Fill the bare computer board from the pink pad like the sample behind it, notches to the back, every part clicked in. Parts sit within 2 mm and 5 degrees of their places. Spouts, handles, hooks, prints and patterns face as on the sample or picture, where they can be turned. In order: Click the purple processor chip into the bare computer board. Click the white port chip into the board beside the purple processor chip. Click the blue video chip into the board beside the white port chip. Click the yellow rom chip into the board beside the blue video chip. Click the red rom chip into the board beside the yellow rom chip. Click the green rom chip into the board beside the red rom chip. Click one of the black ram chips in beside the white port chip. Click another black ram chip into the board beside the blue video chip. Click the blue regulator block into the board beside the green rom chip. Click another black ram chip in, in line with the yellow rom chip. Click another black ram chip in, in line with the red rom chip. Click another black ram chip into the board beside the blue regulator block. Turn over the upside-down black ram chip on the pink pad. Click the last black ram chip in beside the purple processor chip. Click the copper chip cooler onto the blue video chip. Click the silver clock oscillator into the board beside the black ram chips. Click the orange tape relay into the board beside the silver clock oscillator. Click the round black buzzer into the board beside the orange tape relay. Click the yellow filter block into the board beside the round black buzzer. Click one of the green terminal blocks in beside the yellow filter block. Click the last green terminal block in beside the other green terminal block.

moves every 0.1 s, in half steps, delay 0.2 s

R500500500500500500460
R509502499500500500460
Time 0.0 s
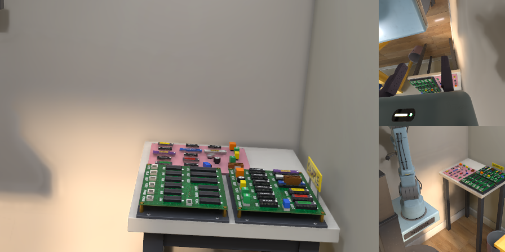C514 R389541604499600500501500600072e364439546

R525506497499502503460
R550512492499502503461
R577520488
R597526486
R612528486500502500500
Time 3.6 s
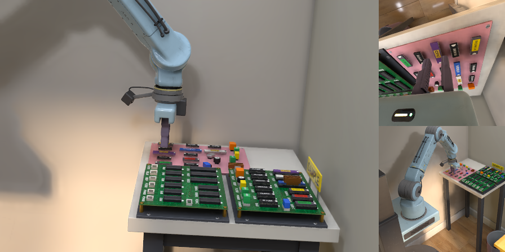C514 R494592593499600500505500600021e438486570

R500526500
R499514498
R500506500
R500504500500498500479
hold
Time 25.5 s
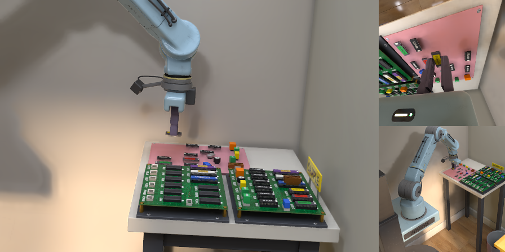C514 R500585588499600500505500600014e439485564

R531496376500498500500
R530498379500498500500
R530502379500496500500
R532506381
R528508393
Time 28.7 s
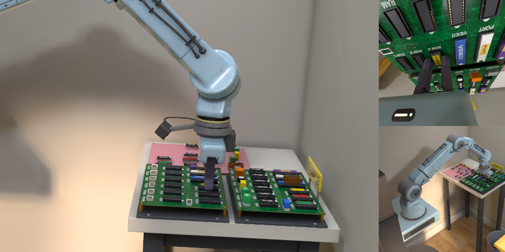C514 R516593530499600501501499600018e450495532

R500484500
R499468506
R496458532
R493460563
R490470595500498500500
R486486610500498500503
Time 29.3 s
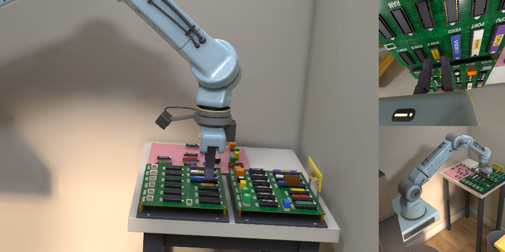C514 R515585537499600501501499600018e447490536

R486498620500498500500
R484502621500498500500
R485510615500498500500
R487516607500498500500
R490524587500498500500
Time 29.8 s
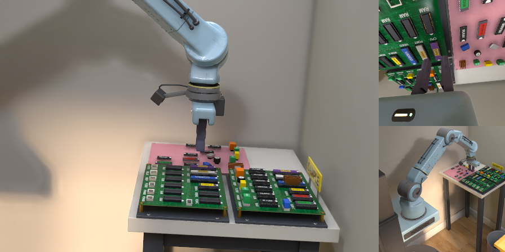C514 R511583565499600501499499600021e444488554

R493530563500498500500
R497532534
R500528510
R500516500
R500506500
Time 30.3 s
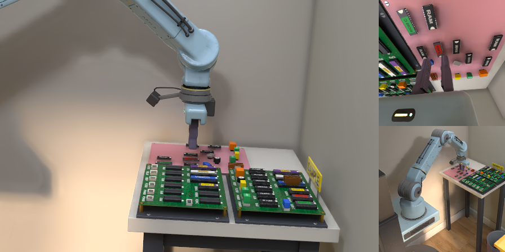C514 R509590583499600500497500600021e445494563

hold
hold
R498512501
R498524501
R498526501
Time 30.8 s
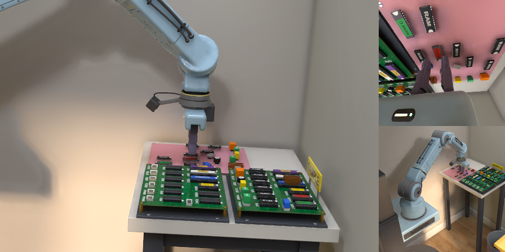C514 R508594583499600500497500600021e446495563

R500516500
R500508500
R500502500500498500479
hold
hold
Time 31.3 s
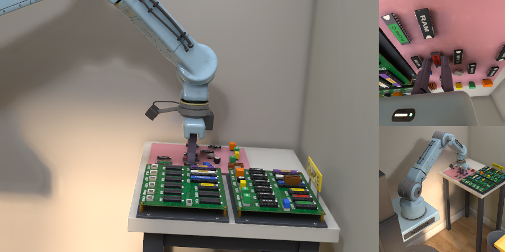C514 R508597583499600500497500600019e447497563

hold
hold
hold
R500486500
R499470496
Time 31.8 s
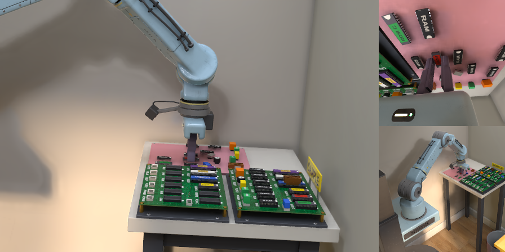C514 R508597583499600500497500600014e447497563

R503456473
R506452445500502500500
R509458415
R512470394500502500500
R513482382
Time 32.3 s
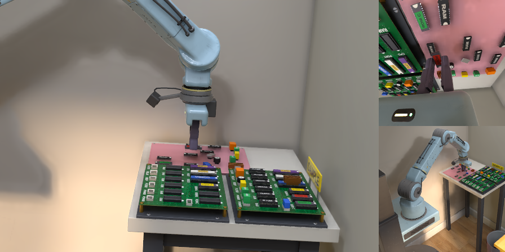C514 R510586572500600501497499600014e444489556

R512488384500502500500
R514494383
R513500386500502500500
R512506392500504500500
R510510398
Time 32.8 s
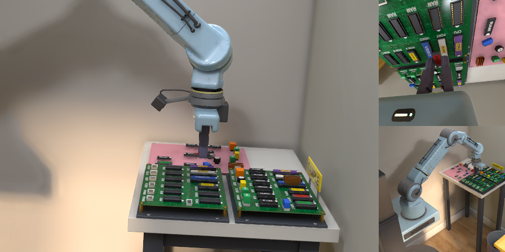C514 R514583540499600501499499600014e446488538

R507518419
R507524444
R504528471
R500526490
R498516501
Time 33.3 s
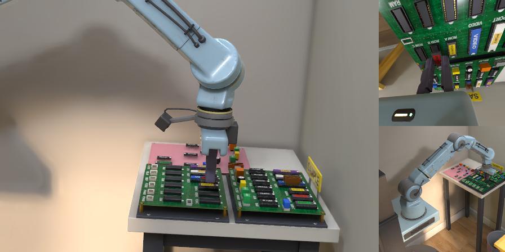C514 R517588521499600501500499600014e448493527

hold
hold
R501506502
R501512502
R501514502
R500514500
